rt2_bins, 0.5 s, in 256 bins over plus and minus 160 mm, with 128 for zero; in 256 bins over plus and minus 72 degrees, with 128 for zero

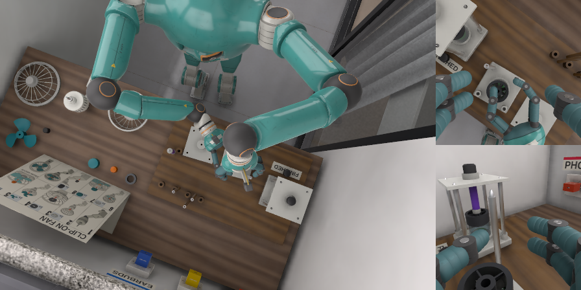R 537 199 154, 68 73 -8, 73 -68 0, 37, tips 0 -28 146, 12 27 147, -12 27 147. L 554 206 315, 31 14 -94, 40 -91 0, 71, tips 0 45 146, 12 -44 147, -12 -43 146. Base. Camera 542 138 1086, -7 -1 -100, -20 98 0

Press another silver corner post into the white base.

0 147 39 144 128 127 131 182 128 128 128 128 128 128 128 128 128 128 128 128 128 128 128 110 128 128 128 128 128 128 128 128 128 128 128 128
